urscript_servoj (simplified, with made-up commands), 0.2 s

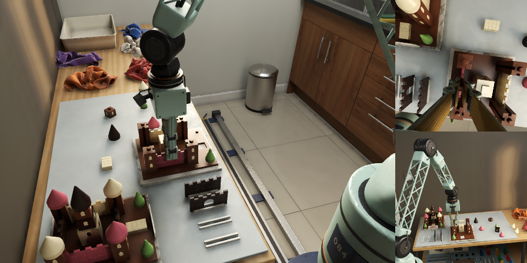R joints 36 29 123 0 28 -36, 530 -365 863, 0 0 -100, 0 -100 0, 5. Torso joints 22. Base. Camera 646 322 1454, -23 -77 -60, -96 28 0
servoj([0.6293, 0.5123, 2.1383, -0.0049, 0.4918, -0.6220])
rq_move(247)
set_torso([0.022])
set_base([0.000, 0.000, 0.0000])

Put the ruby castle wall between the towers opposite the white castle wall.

rq_move(230)
